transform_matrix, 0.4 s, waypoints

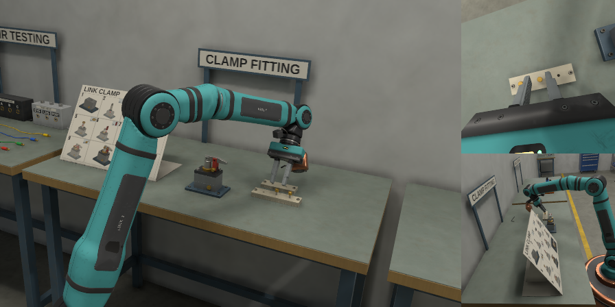R 606 -348 925, -54 2 -84, 4 100 0, 29. Camera -683 -714 1482, 87 36 -34, 40 -91 5
matrix: -0.840 0.043 -0.541 0.606 0.036 0.999 0.023 -0.348 0.542 0.000 -0.841 0.925; gripper: 0.029

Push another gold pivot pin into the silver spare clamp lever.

matrix: -0.839 0.044 -0.542 0.607 0.036 0.999 0.025 -0.348 0.542 0.002 -0.840 0.905
